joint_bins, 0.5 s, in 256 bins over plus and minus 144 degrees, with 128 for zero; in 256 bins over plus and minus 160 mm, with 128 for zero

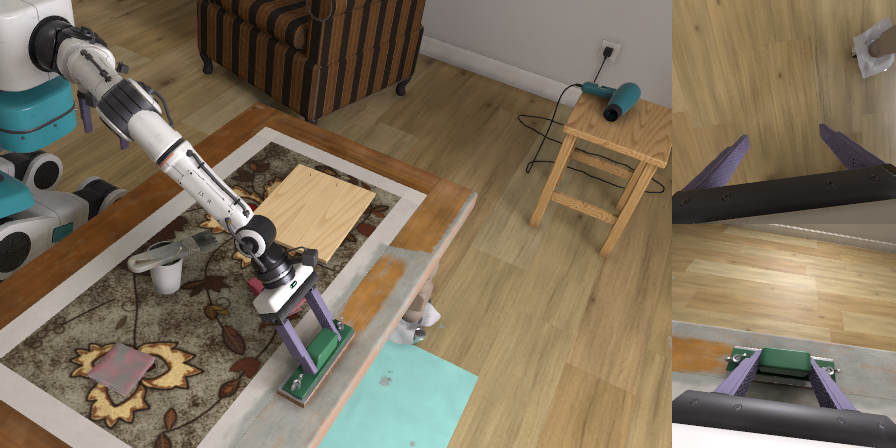R joints 67 124 -125 59 123 -17 18, -87 -920 550, 0 -62 -78, -100 1 0, 79. L joints 32 17 -62 98 36 -98 62, 368 58 374, 0 0 -100, 0 -100 0, 128. Torso joints 35. Base. Camera -808 -1207 1528, 70 29 -65, 48 -87 12

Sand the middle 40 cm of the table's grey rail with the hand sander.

115 123 133 133 126 132 141 138 128 128 128 128 128 128 128 255 128 128 128 128
